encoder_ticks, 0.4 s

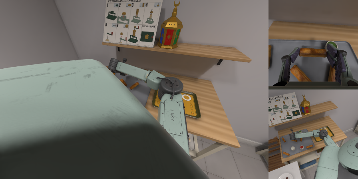R joints -36 96 -90 79 -133 86 79, 529 679 87, 65 40 -65, 59 -80 9, 84. Torso joints 618. Base. Head 58 42. Camera 200 71 514, 39 63 -67, 85 -53 0
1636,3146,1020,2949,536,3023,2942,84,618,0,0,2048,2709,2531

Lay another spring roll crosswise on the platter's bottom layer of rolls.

1826,3154,1045,3175,550,3045,2965,83,618,0,0,2048,2709,2531
